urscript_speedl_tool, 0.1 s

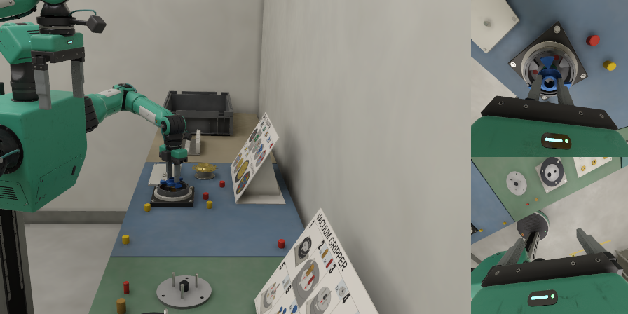R -333 195 940, 0 100 0, -21 0 -98, 110. L -216 656 1729, -1 100 0, 74 1 -67, 30. Base. Camera 743, 1 31 95, 100 -3 0

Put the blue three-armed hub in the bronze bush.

speedl(in_tool([-0.006, 0.000, -0.002, 0.00, 0.00, 0.00]), a=5) # right
rq_move(0) # right
speedl(in_tool([0.000, -0.004, 0.014, 0.00, 0.00, 0.00]), a=5) # left
rq_move(255) # left
set_base([0.000, 0.000, 0.00])
